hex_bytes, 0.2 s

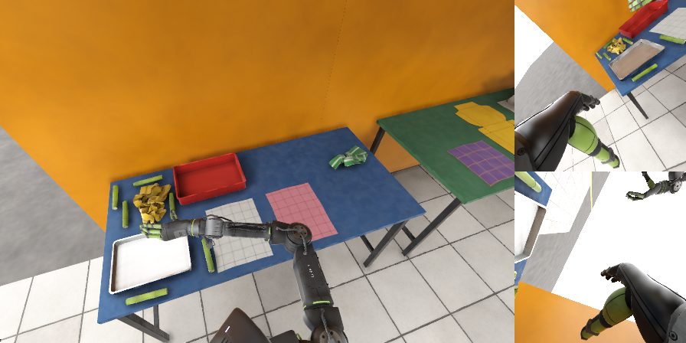R -379 797 473, -76 11 64, -65 -14 -75, 96, tips 15 -12 123, 21 106 124, 4 106 125, -13 107 122, -28 104 102. L -608 784 -53, 0 100 0, 32 0 -95, 96, tips 15 12 123, 21 -106 124, 4 -106 125, -13 -107 122, -28 -104 102. Base. Camera 1909, -1 74 67, 100 2 0

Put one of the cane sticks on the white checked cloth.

A0A76188590BADF887000800800800800800800800800800800800800800800800800800800800800800000800800800800800800800800800800800800800800800800800800
